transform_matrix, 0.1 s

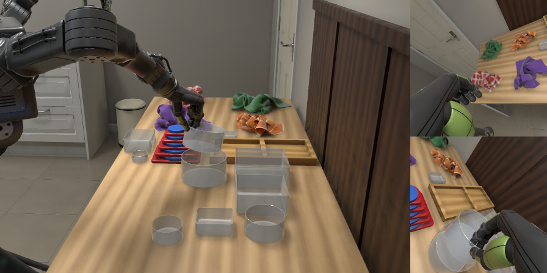R 481 -261 177, 9 1 -100, 99 10 9, 0, tips 15 40 124, 24 53 125, 7 54 126, -10 42 56, -22 41 51. L 398 371 446, 0 0 -100, -100 0 0, 55, tips 15 -12 124, 21 -82 126, 4 -82 125, -12 -83 122, -27 -84 109. Base. Camera 7 -1290 591, 42 83 -37, 89 -45 0
right matrix: -0.096 0.991 0.095 0.481 0.995 0.096 0.006 -0.261 -0.003 0.095 -0.995 0.177; gripper: 0.000; thumb: 0.015 0.040 0.124; index: 0.024 0.053 0.125; middle: 0.007 0.054 0.126; ring: -0.010 0.042 0.056; little: -0.022 0.041 0.051
left matrix: 0.000 -1.000 -0.002 0.398 -1.000 0.000 -0.001 0.371 0.001 0.002 -1.000 0.446; gripper: 0.055; thumb: 0.015 -0.012 0.124; index: 0.021 -0.082 0.126; middle: 0.004 -0.082 0.125; ring: -0.012 -0.083 0.122; little: -0.027 -0.084 0.109
base: 0.000 0.000 0.000

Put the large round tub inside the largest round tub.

right matrix: -0.097 0.990 0.098 0.483 0.995 0.098 -0.003 -0.262 -0.013 0.097 -0.995 0.171; thumb: 0.016 0.053 0.119; index: 0.022 0.046 0.123; middle: 0.006 0.046 0.121; ring: -0.010 0.043 0.056; little: -0.021 0.041 0.051
left matrix: 0.000 -1.000 -0.003 0.398 -1.000 0.000 -0.001 0.371 0.001 0.003 -1.000 0.446; middle: 0.004 -0.081 0.125; little: -0.028 -0.085 0.109
